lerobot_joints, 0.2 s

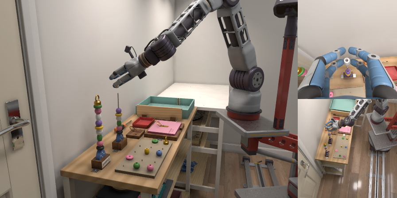R joints -26 23 108 -83 42 -154, 942 129 1084, 75 -38 -55, -45 -89 0, 5, tips 18 -11 145, 18 10 145, -18 15 147, -18 -17 147. Torso joints 381. Base. Camera 899 1130 1243, -9 -97 -24, -100 10 -1
{"j1.pos": -25.8, "j2.pos": 22.9, "j3.pos": 107.8, "j4.pos": -83.0, "j5.pos": 42.2, "j6.pos": -153.5, "grip.pos": 4, "thumb_x.pos": 18.4, "thumb_y.pos": -11.0, "thumb_z.pos": 145.3, "index_x.pos": 18.4, "index_y.pos": 10.2, "index_z.pos": 144.6, "middle_x.pos": -18.4, "middle_y.pos": 14.6, "middle_z.pos": 146.7, "ring_x.pos": -18.4, "ring_y.pos": -17.1, "ring_z.pos": 146.6, "t1.pos": 380.7, "forward.pos": 0.0, "left.pos": 0.0, "turn_left.pos": 0.0}

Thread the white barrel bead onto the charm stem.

{"j1.pos": -26.1, "j2.pos": 24.3, "j3.pos": 109.2, "j4.pos": -85.8, "j5.pos": 42.2, "j6.pos": -149.3, "grip.pos": 0, "thumb_x.pos": 18.4, "thumb_y.pos": -6.6, "thumb_z.pos": 143.3, "index_x.pos": 18.4, "index_y.pos": 3.4, "index_z.pos": 141.7, "middle_x.pos": -18.4, "middle_y.pos": 1.6, "middle_z.pos": 141.7, "ring_x.pos": -18.4, "ring_y.pos": -3.2, "ring_z.pos": 141.7, "t1.pos": 380.7, "forward.pos": 0.1, "left.pos": 0.1, "turn_left.pos": 0.0}
